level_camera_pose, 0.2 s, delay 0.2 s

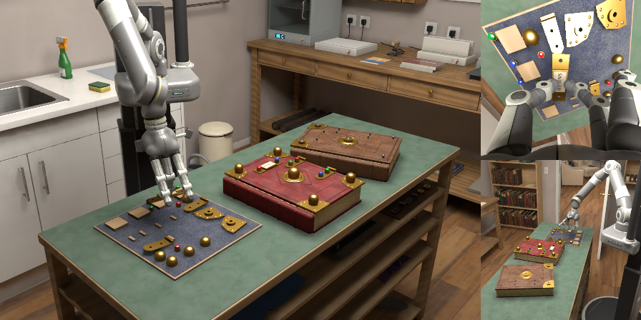R -209 651 1237, 11 99 -10, 45 -14 -88, 8, tips 0 -16 176, 30 107 171, 0 16 178, -30 104 173. Base. Camera 1616, 0 42 91, 100 0 0
R448663559511599490545486412008t500500500i500500500m500500500r500500500 B500500500

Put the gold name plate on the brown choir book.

R465655575511599493553488416000t500515493i500501499m500477489r500504497
